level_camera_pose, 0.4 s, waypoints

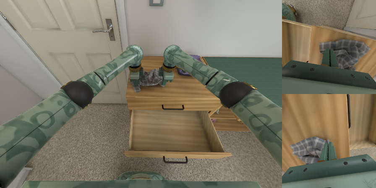R 142 470 461, -1 100 10, -2 10 -99, 2. L -34 467 460, -1 99 11, 1 -11 99, 1. Base. Head 0 52. Camera 1325, 0 78 62, 100 0 0
R536617365499600510498510401002 L492617365499599511501489599001 B500500500 E500500

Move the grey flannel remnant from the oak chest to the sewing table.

R536610365500599515498515401003 L491610364499599516501484599003
